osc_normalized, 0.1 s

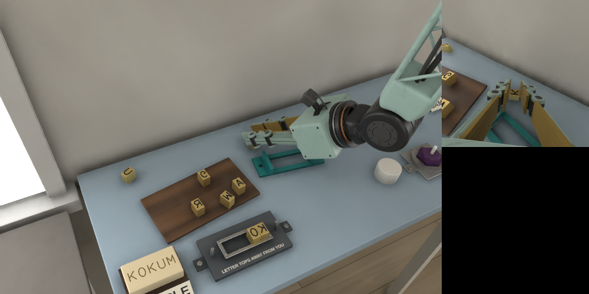R 897 277 42, 72 32 -61, 41 -91 0, 25. Camera 336 671 717, 60 -32 -73, -45 -89 3

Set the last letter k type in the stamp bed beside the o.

[-0.019, 0.015, 0.082, 0.001, -0.001, 0.028, 0.83]
